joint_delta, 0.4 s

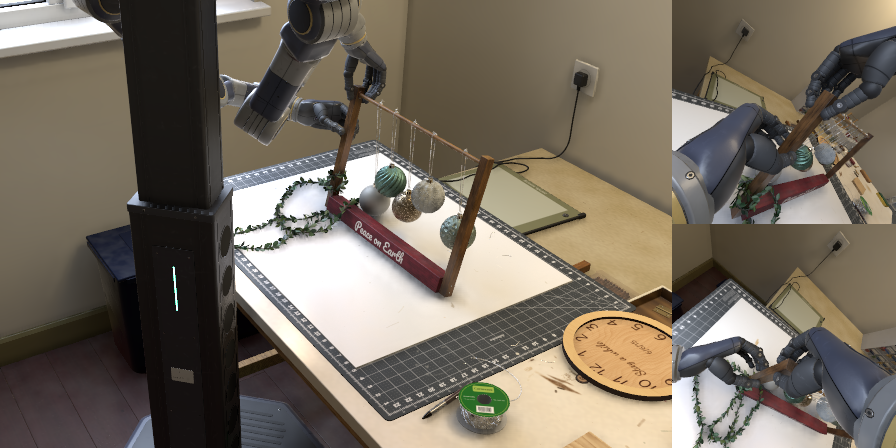R joints -54 34 61 115 -44 -104 13, 421 -218 347, -17 16 -97, 71 -66 -23, 14, tips 16 34 123, 21 62 125, 4 63 125, -12 57 122, -28 60 109. L joints -41 40 50 33 52 -82 -31, 413 -202 265, -71 -68 -18, -69 72 0, 18, tips 16 -29 125, 21 -62 126, 4 -60 125, -12 -59 121, -27 -57 109. Torso joints 718. Camera -1387 -538 1088, 84 17 -51, 21 -98 3

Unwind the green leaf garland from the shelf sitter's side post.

R483488501509498506518486t501516494i499488496m500493497r500500500l500500500 L500500500500500499499485t499497500i500504499m500500500r500499500l500500500
